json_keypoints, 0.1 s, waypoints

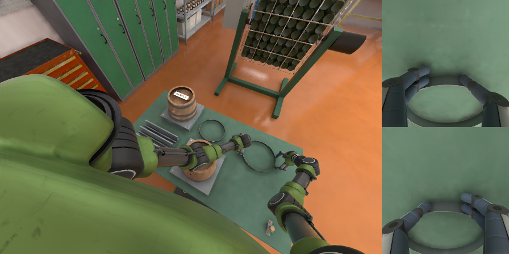R 609 -375 11, -3 19 -98, -97 -24 -2, 58, tips 0 -37 145, 12 37 147, -12 39 147. L 585 -126 9, 0 -19 -98, 100 -5 1, 58, tips 0 37 145, 12 -38 146, -12 -39 147. Base. Camera 92 32 919, 44 25 -86, 50 -87 0
{"right": {"points": [611.8, -397.7, 129.1, 646.6, -366.2, 11.9, 570.6, -384.6, 10.5], "thumb": [0.0, -37.3, 145.2], "index": [11.5, 37.4, 146.5], "middle": [-11.5, 38.6, 146.5]}, "left": {"points": [585.2, -104.2, 127.2, 624.5, -128.6, 9.8, 546.4, -124.4, 8.9], "thumb": [0.0, 36.9, 144.8], "index": [11.5, -37.7, 146.1], "middle": [-11.5, -39.0, 146.6]}, "base": [0.0, 0.0, 0.000]}

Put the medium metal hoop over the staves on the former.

{"right": {"points": [610.6, -388.7, 144.8, 644.9, -354.9, 27.9, 567.8, -374.6, 26.7], "thumb": [0.0, -39.3, 145.3], "index": [11.5, 38.0, 146.6], "middle": [-11.5, 37.1, 146.6]}, "left": {"points": [585.4, -113.5, 144.7, 625.8, -139.9, 27.9, 546.6, -135.0, 26.4], "thumb": [0.0, 40.4, 145.8], "index": [11.5, -38.2, 146.5], "middle": [-11.5, -36.7, 146.5]}, "base": [0.3, -0.8, 0.001]}
